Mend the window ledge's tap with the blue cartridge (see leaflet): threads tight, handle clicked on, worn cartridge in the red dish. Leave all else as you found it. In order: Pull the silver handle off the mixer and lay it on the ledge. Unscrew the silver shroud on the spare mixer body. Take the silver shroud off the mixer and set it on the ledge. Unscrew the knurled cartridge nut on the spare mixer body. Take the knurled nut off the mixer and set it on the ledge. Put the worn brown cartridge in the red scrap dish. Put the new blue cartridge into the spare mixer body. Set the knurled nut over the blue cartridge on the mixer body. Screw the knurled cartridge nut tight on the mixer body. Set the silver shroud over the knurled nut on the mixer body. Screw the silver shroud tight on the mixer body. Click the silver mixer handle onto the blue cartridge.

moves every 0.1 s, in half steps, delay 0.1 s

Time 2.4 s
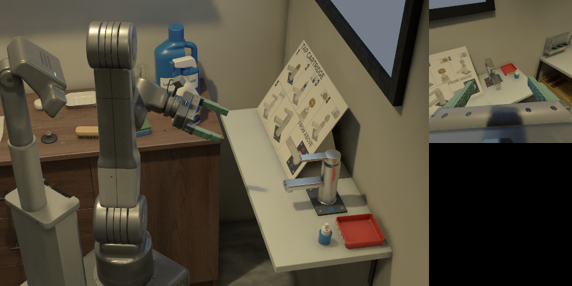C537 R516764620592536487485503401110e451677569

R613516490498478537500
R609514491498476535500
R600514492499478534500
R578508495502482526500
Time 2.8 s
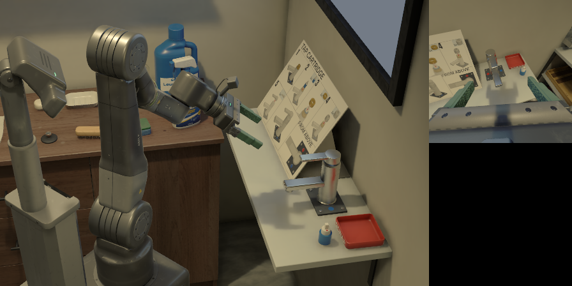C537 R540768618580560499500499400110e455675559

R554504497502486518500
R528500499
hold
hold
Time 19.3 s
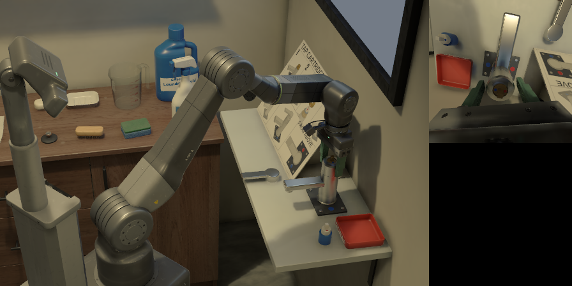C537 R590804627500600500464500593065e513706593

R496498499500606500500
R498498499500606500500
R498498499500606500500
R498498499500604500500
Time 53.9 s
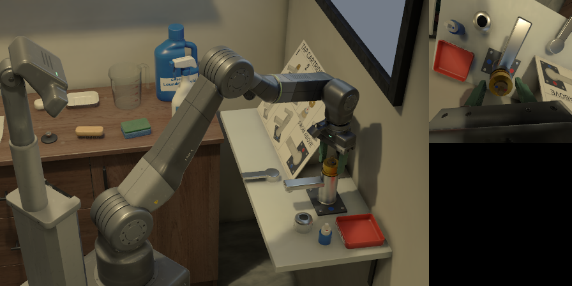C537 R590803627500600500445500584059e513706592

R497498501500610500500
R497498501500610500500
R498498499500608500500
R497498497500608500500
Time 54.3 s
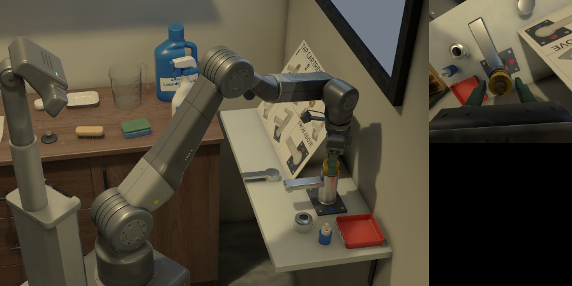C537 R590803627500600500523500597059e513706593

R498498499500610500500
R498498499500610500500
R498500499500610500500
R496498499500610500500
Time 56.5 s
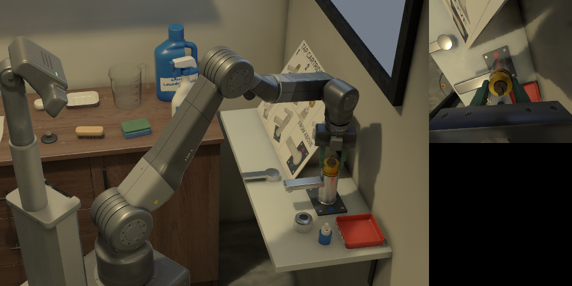C537 R590803627500600500600500502045e513706593

R498496499500390500500
R498496499500390500500
R498496499500390500500
R498496499500388500500
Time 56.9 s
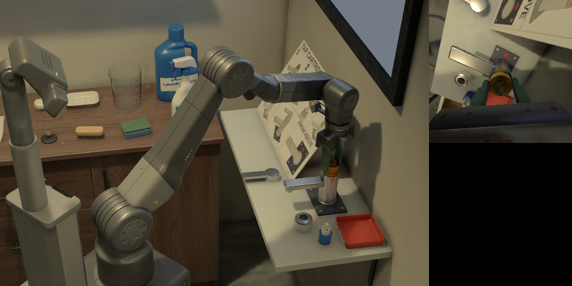C537 R590803627500600500567500574045e513706593

R498494499500388500500
R498494499500390500500
R498494499500390500500
R498494499500390500500
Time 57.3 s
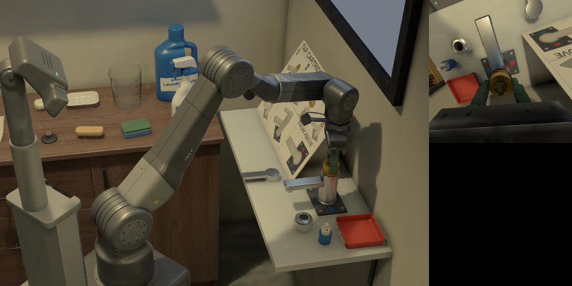C537 R590803627500600500491500600045e513706593

R498494499500390500500
R498494499500390500500
R498494499500388500500
R498492499500388500500
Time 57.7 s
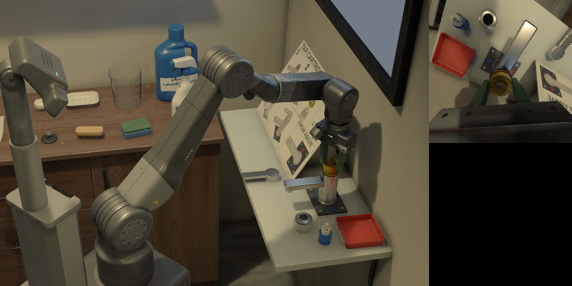C537 R590802627500600500421500562045e512706593

R498492499500390500500
R498492499500390500500
R498492499500390500500
R498492499500390500500
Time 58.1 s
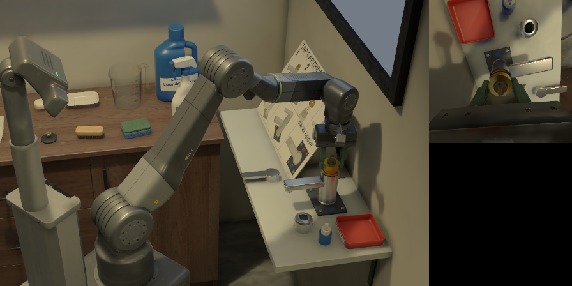C537 R590802627500600500401500484045e512706592

R498492499500390500500
R498492499500388500500
R496498499500388500500
R496498499500398500500
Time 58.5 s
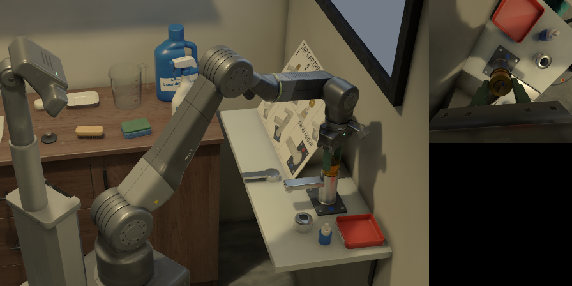C537 R590801627500600500445500417045e512705592

R498498499500436500500
R498498499500476500500
hold
hold
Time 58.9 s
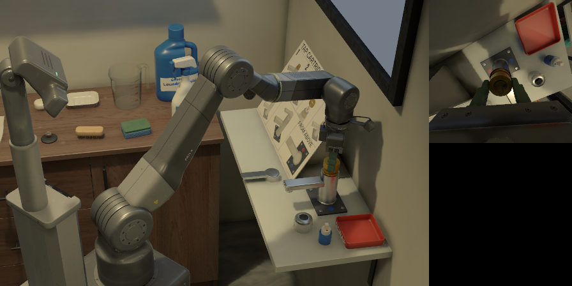C537 R590801627500600500481500402045e512706592

R496472499
R496444499
R489428501500504500500
R477434505500512500500
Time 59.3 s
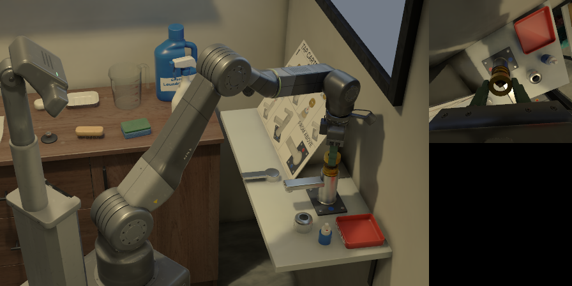C537 R590794627500600500480500402045e511704591

R452462511500530500500
R422498518500548500500
R399522524500560500500
R388534525500570500500
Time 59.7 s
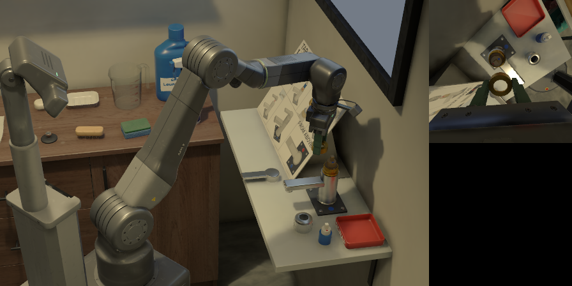C537 R578789630500600500455500411045e503697590

R388552523500576500500
R402572521500576500500
R429594516499572502500
R457608508501566503500
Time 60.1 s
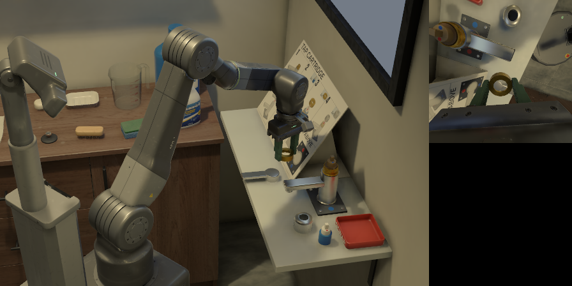C537 R556802636501600500415500447045e492692591

R478616501502552501500
R492610499500538500500
R498586499500520500500
R498562499
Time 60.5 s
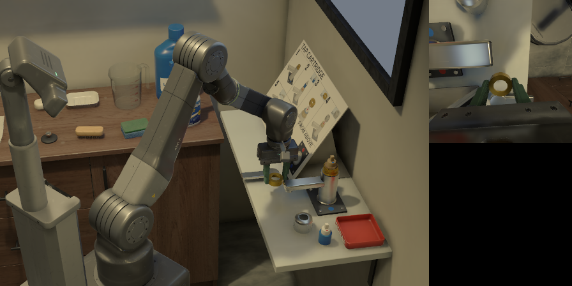C537 R552827636499600500402499480045e497700600

R499540497
R499526497
R499512497
hold
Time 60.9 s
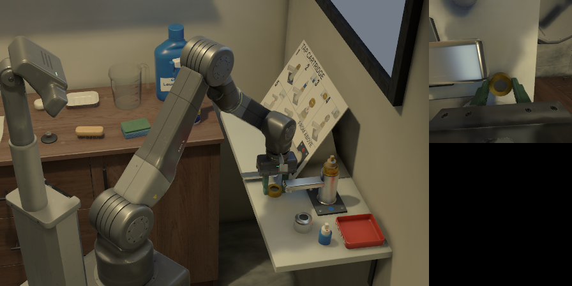C537 R552835636500600500402500480045e501705604

hold
R500502500500500500518
hold
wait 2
R498498499
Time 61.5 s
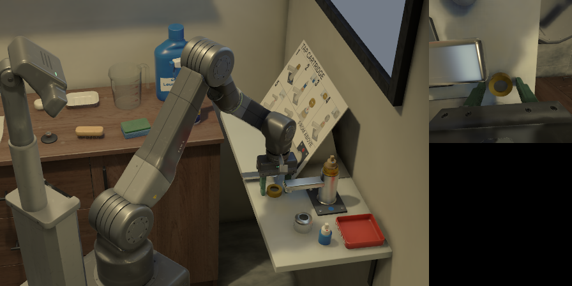C537 R552835636500600500402499480063e501706605

hold
R498482499500498500500
R498456499501492498500
R499422497501486498500
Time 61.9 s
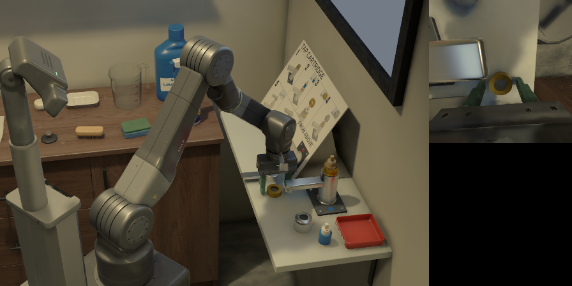C537 R552833636500600500402500479063e501705604

R499396497500480500500
R510382495500466494500
R527382490499448478500
R546396484495434465500
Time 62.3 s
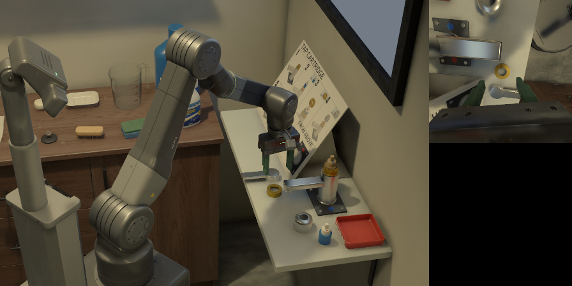C537 R554811636504600501409504459063e493695596

R558420480490424454500
R567442477483422450485
R570454475476424445500
R567464477472430446500
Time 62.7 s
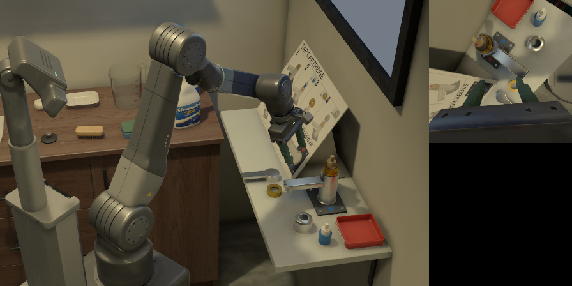C537 R567794631536593502449522417063e485688586

R564470480471438450500
R563484483469446454500
R563510490471458461500
R561534495476468471500
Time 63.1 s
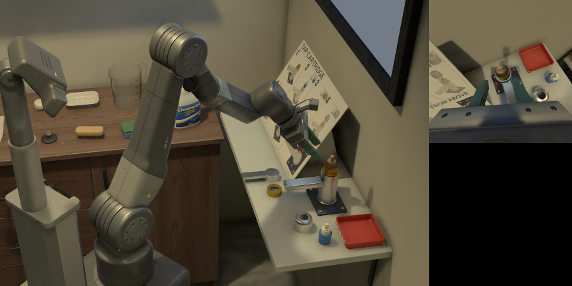C537 R581789627565576506497510401048e486686583

R551544500486480485500
R538540500494492494460
R521522501499498496460
R506506500501500498473
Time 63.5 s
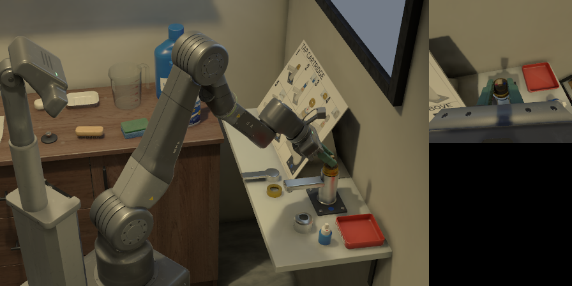C537 R591798628572569507510499400024e497692585

hold
hold
hold
R501484498
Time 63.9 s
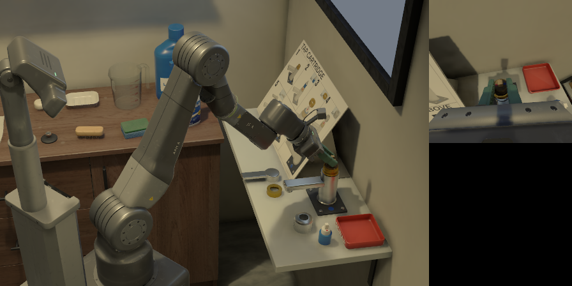C537 R591798628572569507510500401023e498693585

R501462498
R499444497
R497442497
R499438491
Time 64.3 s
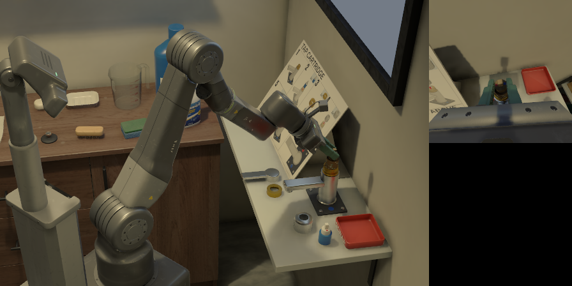C537 R592790627572569507510500401023e494690584

R506440481500502500500
R522462455500506500500
R536492426500508500500
R547516406500510500500
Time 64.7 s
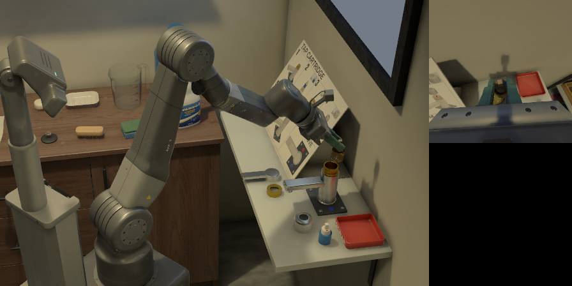C537 R595780621572569505507500400023e490687579

R549532400500512500500
R544554407501512498500
R537576422501512498500
R526592443500510500500
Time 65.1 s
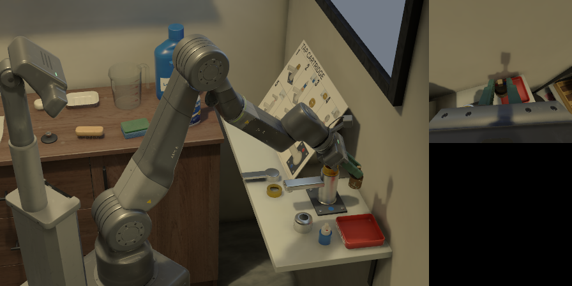C537 R605790600572569499499500400023e498689574

R515596463500508500500
R507578479500506500500
R502554488500504500500
R498526495
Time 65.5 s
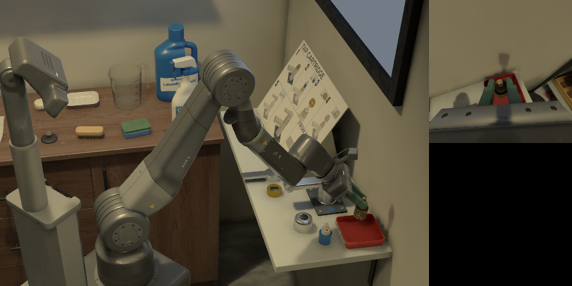C537 R609808593572569495493500400023e513697572

hold
hold
R498498499
R498502499
R501518498
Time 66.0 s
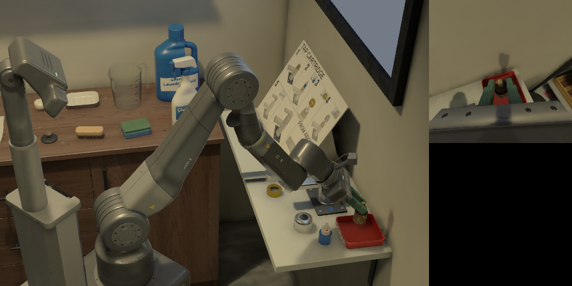C537 R609811593572569495493500400023e515699572

R501536496
R501540496501500498500
R501534498
R498526499
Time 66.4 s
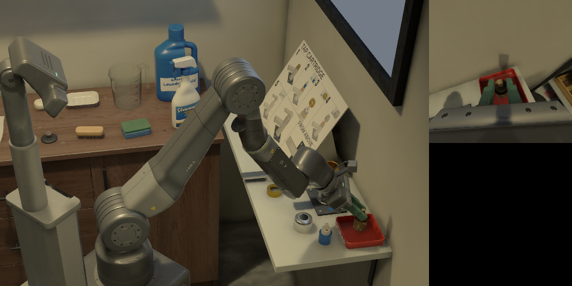C537 R609817592572569494493500400023e520703571

R498520499
R498510499
hold
hold
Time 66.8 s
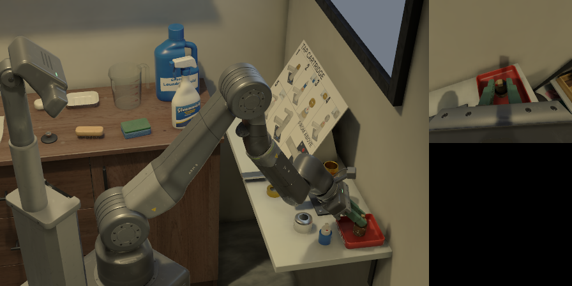C537 R610822592573568495493500400023e523706571

R496504499499500502525
hold
hold
hold
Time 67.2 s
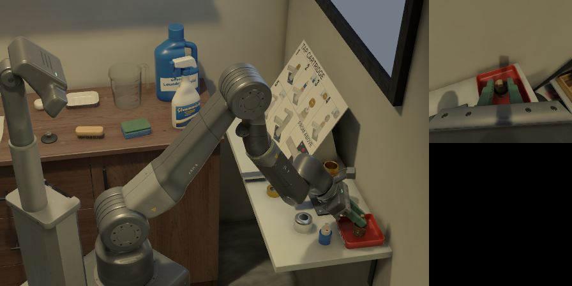C537 R609822592572569494493500400037e523706571

R496492501502502501500
R490468505512512502500
R483446507525524502500
R475436504544542507500
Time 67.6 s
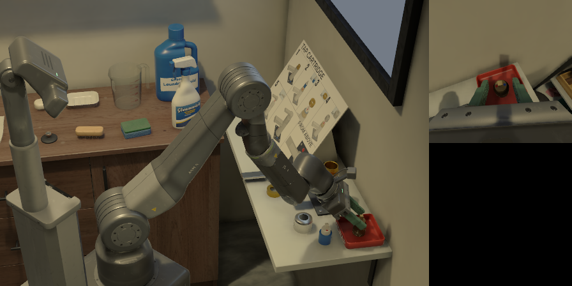C537 R609820592571570494489503401048e521704572

R468444500561560513500
R466460495567568514500
R467476493564570516500
R470484490562572517500
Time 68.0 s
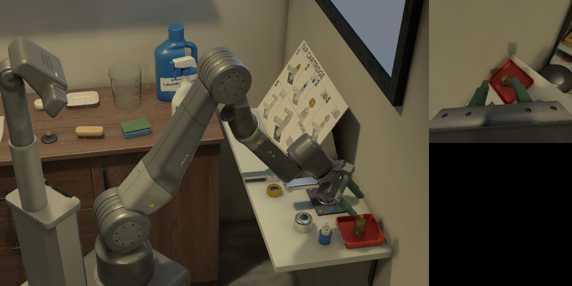C537 R603809593564577497451538421048e510696573

R468490487559574518500
R468492487559578520500
R467496486559586525500
R464498488560594529500
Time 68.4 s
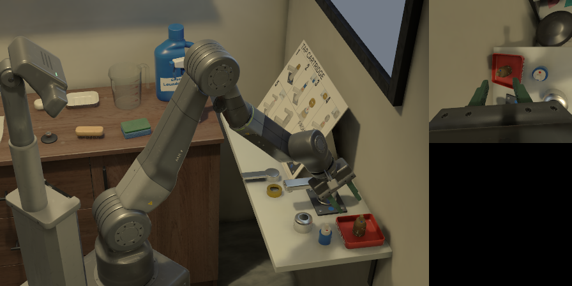C537 R598806590553585502417553481048e503692574

R462498487555598531500
R465498486547598535500
R467502486538600538500
R468506487529598539500
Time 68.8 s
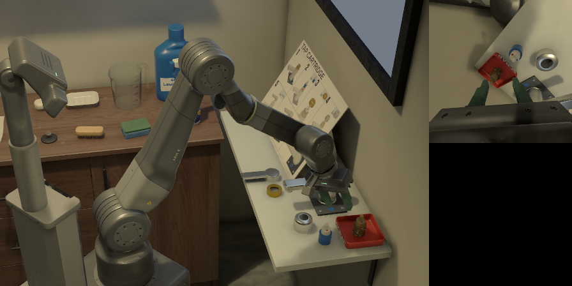C537 R590806588536593506423526559048e501690571

R470508488518594540500
R474508489507584541500
R482510492497562533500
R489508496494538523500
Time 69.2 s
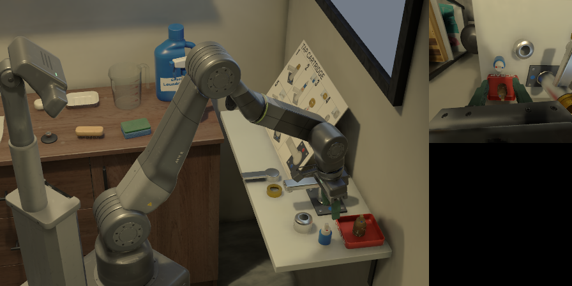C537 R584808585511599504477499597048e506693571

R492504497496518511500
hold
R496498499
hold
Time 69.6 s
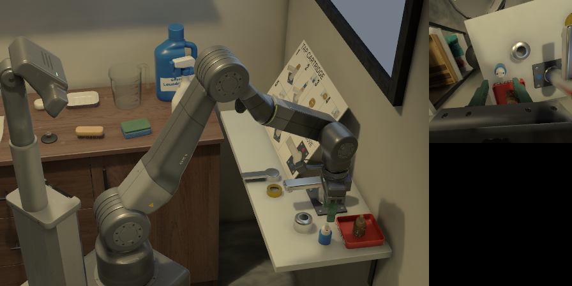C537 R583809584500600500495500600048e509695572

hold
hold
R497498501
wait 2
R497520501500496500500
R498544499500494500500
